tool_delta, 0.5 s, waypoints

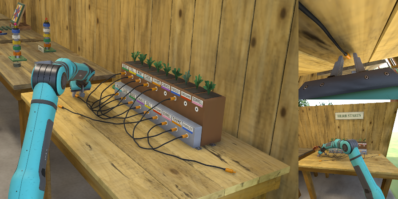R -384 707 2086, -31 76 58, -88 0 -48, 30. Base. Camera 1547, 2 32 95, 100 -5 0

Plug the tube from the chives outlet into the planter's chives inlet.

R503500505500500500470 B500500500
